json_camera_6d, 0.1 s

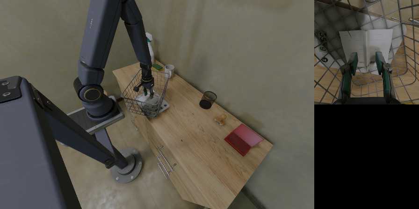R -59 -64 722, 0 64 77, -80 -47 38, 40. Camera 582, 0 -64 -77
{"arm": {"position": [-0.059, -0.064, 0.722], "rotation": [-0.604, 0.614, -0.508, -0.797, -0.468, 0.381], "gripper": 0.040}}

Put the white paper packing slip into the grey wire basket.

{"arm": {"position": [-0.059, -0.064, 0.721], "rotation": [-0.604, 0.614, -0.508, -0.797, -0.468, 0.381], "gripper": 0.040}}
